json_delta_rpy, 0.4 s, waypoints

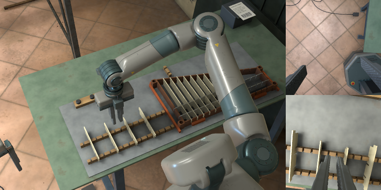R 550 -88 91, 0 0 -100, -21 -98 0, 16. L 505 365 238, 0 0 -100, 0 -100 0, 128. Base. Camera -139 324 1257, 49 -38 -79, -61 -79 0

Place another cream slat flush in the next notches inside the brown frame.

{"right": {"position": {"x": 21.2, "y": 103.0, "z": -11.6}, "rotation": {"roll": 0.5, "pitch": -0.3, "yaw": 0.1}}, "left": {"position": {"x": -0.1, "y": 0.2, "z": 0.0}}, "base": {"forward": 0.1, "left": 0.0, "turn_left": 0.0}}
